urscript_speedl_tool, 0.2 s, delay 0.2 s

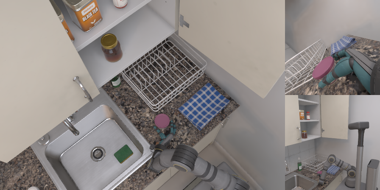R -22 1394 464, -29 15 94, 96 5 29, 81, tips 12 -8 104, 18 86 105, 3 87 105. Camera 2341, -9 91 42, 100 9 0

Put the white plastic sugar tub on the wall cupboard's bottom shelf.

speedl(in_tool([0.001, 0.000, 0.005, 0.00, 0.00, 0.00]), a=5)
rq_move(0)
set_thumb([0.000, 0.000, 0.000])
set_index([0.000, 0.000, 0.000])
set_middle([0.000, 0.000, 0.000])
